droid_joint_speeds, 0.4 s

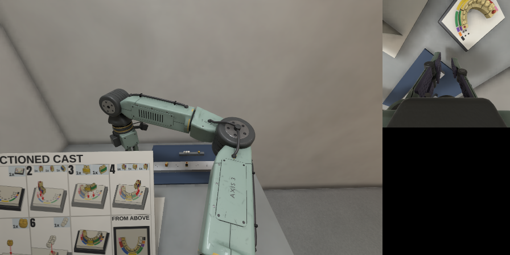R joints 14 103 -80 97 104 -98 -57, 641 301 85, 1 0 -100, 62 79 0, 23. Torso joints 617. Base. Camera 244 12 517, 83 12 -54, 14 -99 0

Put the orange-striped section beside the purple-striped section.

[0.37, 0.02, 0.01, 0.12, 0.04, 0.03, 0.44, 0.81, 0.001, 0.000, 0.000, 0.000]
